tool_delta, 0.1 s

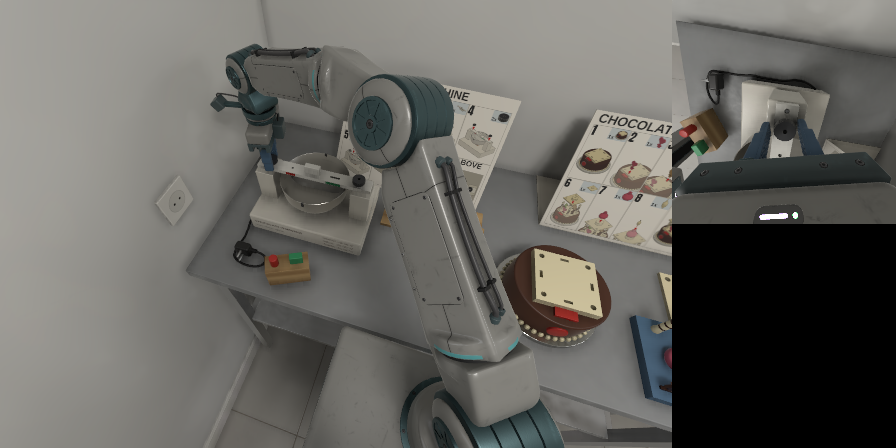R -157 543 560, 0 100 0, 8 0 100, 38. Base. Camera 718, 0 83 56, 100 0 0

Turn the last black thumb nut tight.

R500500500500500500462 B500500500
